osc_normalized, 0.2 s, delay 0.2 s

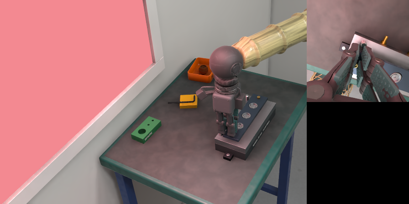R 697 95 889, 0 0 -100, 30 -95 0, 8. Camera 120 808 1746, 61 -48 -62, -69 -71 -13

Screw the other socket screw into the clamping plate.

[-0.014, -0.034, -0.003, 0.007, 0.000, -0.626, 1.00]
